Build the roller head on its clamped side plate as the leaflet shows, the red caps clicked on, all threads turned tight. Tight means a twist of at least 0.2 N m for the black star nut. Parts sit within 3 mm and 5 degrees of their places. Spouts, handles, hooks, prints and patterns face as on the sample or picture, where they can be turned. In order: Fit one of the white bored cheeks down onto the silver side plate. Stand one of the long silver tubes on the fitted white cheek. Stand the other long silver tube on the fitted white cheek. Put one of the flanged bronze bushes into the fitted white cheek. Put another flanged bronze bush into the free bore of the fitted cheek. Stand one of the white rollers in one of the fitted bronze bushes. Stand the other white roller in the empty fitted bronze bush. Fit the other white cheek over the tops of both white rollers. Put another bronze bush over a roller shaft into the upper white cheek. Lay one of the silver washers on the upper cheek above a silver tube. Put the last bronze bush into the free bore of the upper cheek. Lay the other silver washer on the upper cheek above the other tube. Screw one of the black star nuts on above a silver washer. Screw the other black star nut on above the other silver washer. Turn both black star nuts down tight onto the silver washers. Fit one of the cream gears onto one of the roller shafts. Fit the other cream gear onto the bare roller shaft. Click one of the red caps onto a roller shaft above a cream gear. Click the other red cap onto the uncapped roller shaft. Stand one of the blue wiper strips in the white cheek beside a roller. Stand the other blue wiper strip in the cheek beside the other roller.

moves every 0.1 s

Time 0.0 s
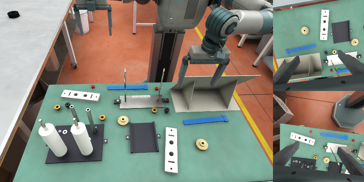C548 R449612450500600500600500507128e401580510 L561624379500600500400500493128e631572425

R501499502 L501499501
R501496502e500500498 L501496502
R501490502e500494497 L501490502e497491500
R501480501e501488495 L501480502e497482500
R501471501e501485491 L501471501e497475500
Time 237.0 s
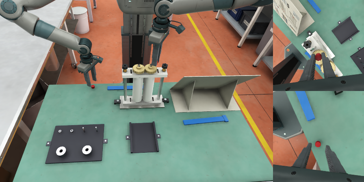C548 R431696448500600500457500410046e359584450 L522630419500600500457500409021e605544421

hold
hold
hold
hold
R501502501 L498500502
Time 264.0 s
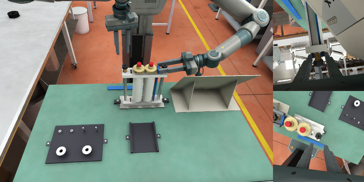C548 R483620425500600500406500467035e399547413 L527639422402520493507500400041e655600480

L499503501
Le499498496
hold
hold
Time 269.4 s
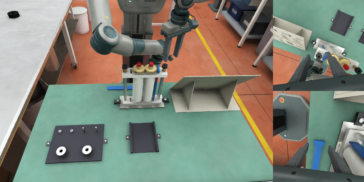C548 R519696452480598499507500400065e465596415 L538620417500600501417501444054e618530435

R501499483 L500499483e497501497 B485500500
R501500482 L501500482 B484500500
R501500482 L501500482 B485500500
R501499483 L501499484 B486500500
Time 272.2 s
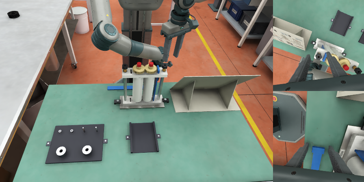C548 R520707452480598499507500400065e463600428 L538620417500600501417500444054e615532445

R499499500500500500460
R499499501500500500460
R499499501500500500490
R499499501500500500490
R499499501500500500490
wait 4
R499494500
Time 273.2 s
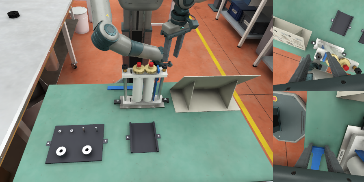C548 R520707452480598499507500400041e463600428 L538620417500600501417501444054e615532445

R499488500500500499500
R496476500500500497500
R493466500501500494500
R488454500501500489500
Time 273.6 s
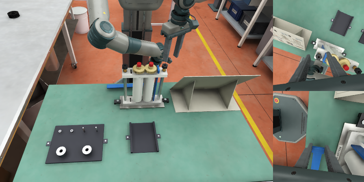C548 R519699452484599499508500400041e460596426 L539620417500600501417500444054e615532445

R484445499502500485500
R481438499502500482500e432462483
R480434499503500481500e426460487
R480432498503500480500e423459493
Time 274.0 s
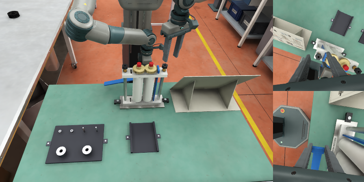C548 R513679451505600500508500400041e440585421 L538620417500600501417500444054e615532445

R480432497503500480500e421462500
R480431496502500480500e419462506
R480432495502500481500e420464512
R481431494502500481500e422464518
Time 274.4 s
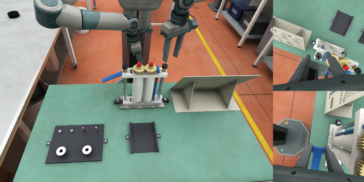C548 R507657450527596502507500400041e414572422 L538620417500600501417500444054e616532445

R482431493502500481500e423465524
R482430492502500481500e426467530
R483430492502500481500e427468534
R483430492502500481500e432471539 Le499501499
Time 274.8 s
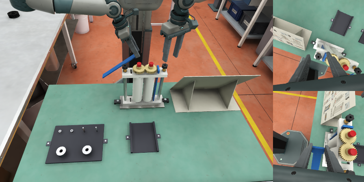C548 R501634447547588503507500400041e389561432 L538620417500600501417501444054e616532445

R484430492502499481500e437474542
R485429492502499481500
R486428492502499481500
R487427492503500480500
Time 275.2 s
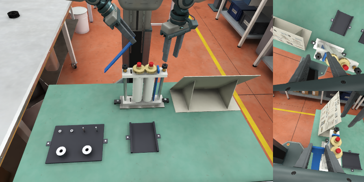C548 R495611444565576505508500400041e369553447 L538620417500600501417501444054e615531445

R488427491503500479500
R490430490503500478500e464505539
R493435489503500476500e470509535
R497443487503500476500
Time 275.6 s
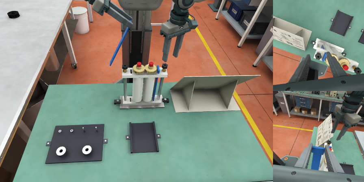C548 R492588441582557507508500400041e357553461 L538620417500600501417501444054e615531445

R501450485503500475500
R504458482502500476500
R506465479502500476500
R507471474502500478500
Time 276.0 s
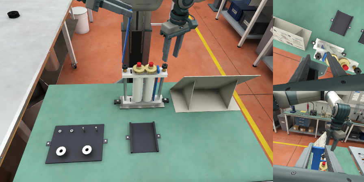C548 R492575434594533508508500400041e353560466 L538620417500600501417501444054e615532445

R507475469502500481500
R506480467502500487500
R505486468
R504492474500500498500
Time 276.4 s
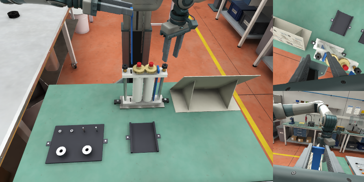C548 R493569423598519509509501400041e356568463 L538620417500600501417501444054e615532445

R503496483499500501500
R502498491499500502500
hold
hold
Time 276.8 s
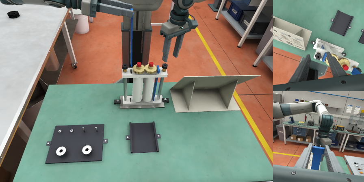C548 R493568419597521508509500400041e358568460 L538620417500600501417501444054e615532445

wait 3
R502499502
hold
R503499502
R502499502
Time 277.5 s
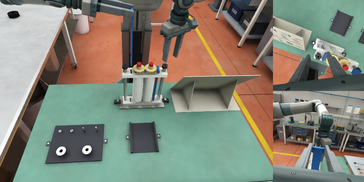C548 R494568419597521508509500400041e358568460 L538620417500600501417501444054e615532445

hold
hold
R501502502
R501507502
R501515502
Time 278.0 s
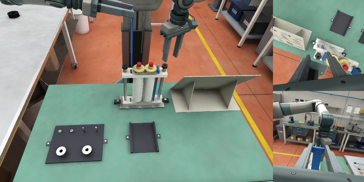C548 R494569419597521508509500400041e358568460 L538620417500600501417501444054e615532445

R501521501499501501500e500507502
R501522501e500507502
R501520502e501506501
R501519503e502508500
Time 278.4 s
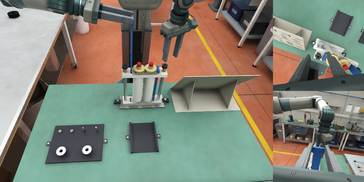C548 R494576419597521507508499400041e358571461 L538620417500600501417501444054e615531445

R501515502
R501512501
R501509501
R501505501
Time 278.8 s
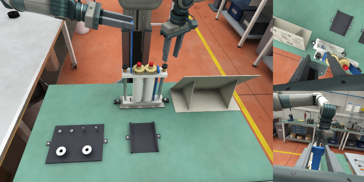C548 R494581419597521507508500400041e358573461 L538620417500600501417501444054e615531445

hold
hold
hold
R501504502
R501510502
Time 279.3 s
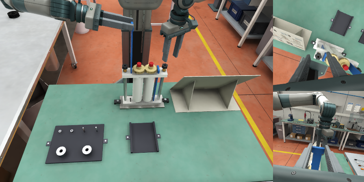C548 R494582419597522507508499400041e358573461 L538620417500600501417501444054e615531445

R501522502
R501532501
R501543501
R500550501
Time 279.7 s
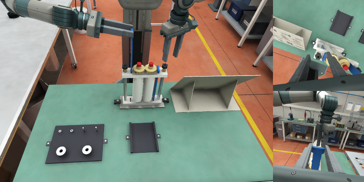C548 R494591419597521507508499400041e358578462 L538620417500600501417501444054e615531445

R500554501
R500555502e507527503
R501555502e507527503
R501555502e508527503
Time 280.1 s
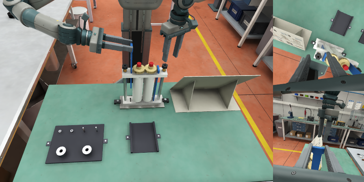C548 R494609419597521507508499400041e359588464 L538620417500600501417501444054e615531445

R501554501e510529503
R501552501e510528504
R501546501
R501538502
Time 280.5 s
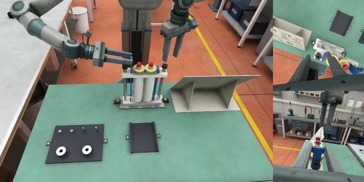C548 R494624419597521508508499400041e362597466 L538620417500600501417501444054e615531445

R500527502
R501518502
R501509501
hold
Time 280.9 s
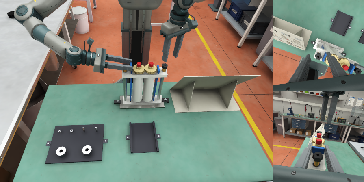C548 R494634420597521507508499400041e364601467 L538620417500600501417501444054e615531445

hold
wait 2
R500499502
R500500501500499500500
hold
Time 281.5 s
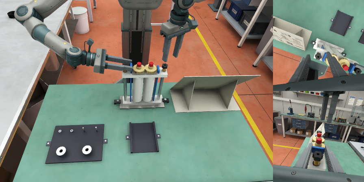C548 R494635419597522508508499400041e364601467 L538620417500600501417501444054e615531445

R500503501
R500505501
R500507501
R501507501
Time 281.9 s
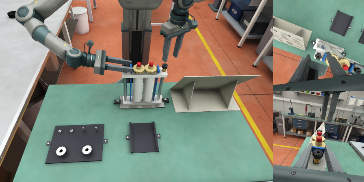C548 R494636419597522508509500400041e364602467 L538620417500600501417501444054e615531445

hold
hold
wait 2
R501502502
R501505502
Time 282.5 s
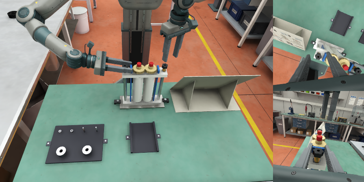C548 R494638419597522508509500400041e365603467 L538620417500600501417501444054e615531445

R500507502
R500506501
hold
hold
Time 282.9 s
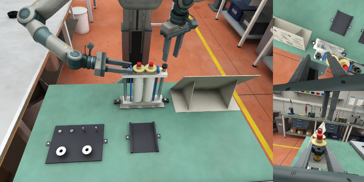C548 R494639420597521508509500400041e365604467 L538620417500600501417501444054e615531445

hold
hold
R501504501500500501513 L505499500
R501503501 L510498500
R501497501 L521496498
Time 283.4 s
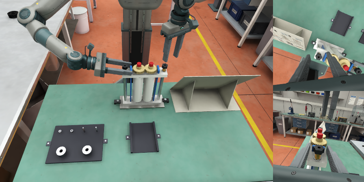C548 R494640419597522508509500400054e365605467 L539620417500600501417501444054e616531445

R501487501 L531494498500500500506
R501474502 L541492497
R501463502500500501500 L546492496
R499454501500500504500e490467490 L543492496499500500500
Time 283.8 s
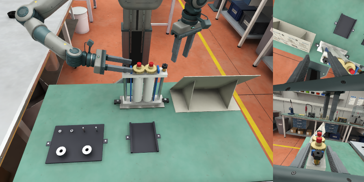C548 R494634419597522508508500400054e364601467 L550618415500600501417501444060e625532451

R495453501499500507500e489458488 L537494496
R490461500498500511500e489452487 L527495498
R485474500498500515500 L518497499500500500500e509499509
R480487500498499519500 L509498500
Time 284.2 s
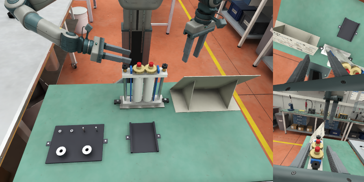C548 R492621419594532508508500400054e359586464 L560616413500600500417500444060e632532457

R477494499498499522500
R474496499497499523500
R473495498497500524500
R473494499497500525500
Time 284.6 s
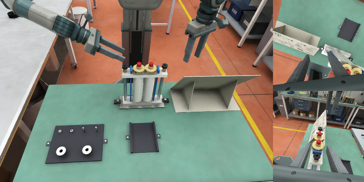C548 R483619419583555508509500400054e357572462 L561616413500600501417500444060e632532457

R472494498497500525506
R472496499497500525500
R471498498497500525500
R471499498497499525500
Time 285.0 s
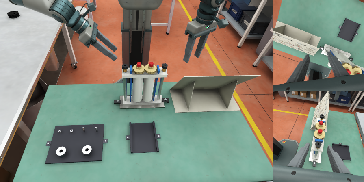C548 R474618418565576506509500400060e358561459 L561616413500600500417500444060e632532457

R470499498497499525500e512472486
R470498498497499525500
R470497498497500525500
R470497498497500525500
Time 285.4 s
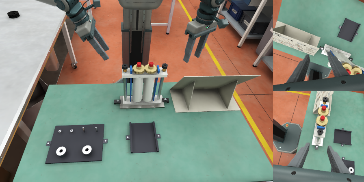C548 R464618418542591504510500400060e361552455 L561616413500600501417500444060e632531457

R470496498497500525500
R471496498497500523500
R473495499497500522500
R477496499498500519500e517482487
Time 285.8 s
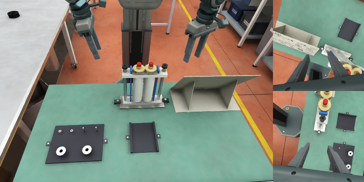C548 R454617417516599502509500400060e366546451 L561616413500600501417500444060e632531457

R482496500498500515500
R487497500499500511500
R492497501499500507500
R496498501
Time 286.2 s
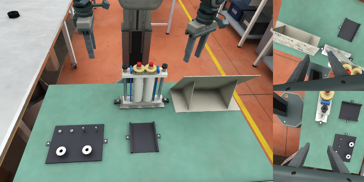C548 R449616417502600500509500400060e369541448 L561616413500600500417500444060e632532457

R498499501
R499500501500500501500
hold
hold
